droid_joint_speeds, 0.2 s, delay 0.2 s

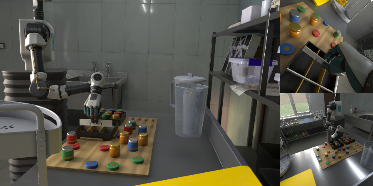R joints 1 22 99 -16 -109 100, 335 -457 890, 1 -2 -100, -27 -96 1, 0, tips 16 41 124, 21 55 124, 5 54 124, -10 40 66, -22 39 59. Torso joints 437. Base. Camera 315 -1646 1253, 20 96 -18, 98 -19 3

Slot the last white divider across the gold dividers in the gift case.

[0.01, -0.02, -0.07, -0.02, 0.06, -0.05, 1.00, 0.000, 0.000, 0.000, 0.000, 0.000, 0.000, 0.000, 0.000, 0.000, 0.000, 0.000, 0.000, 0.000, 0.000, 0.000, 0.000, 0.000, 0.000, 0.00]
